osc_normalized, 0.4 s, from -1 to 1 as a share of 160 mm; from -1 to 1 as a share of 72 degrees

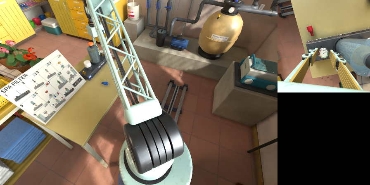R 767 -715 896, 0 0 -100, 33 94 0, 54. Base. Camera 10 141 1623, 25 -57 -78, -92 -40 0

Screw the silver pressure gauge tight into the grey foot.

[-0.001, 0.001, -0.004, -0.001, -0.002, 0.483, 0.39, 0.000, 0.000, 0.000]
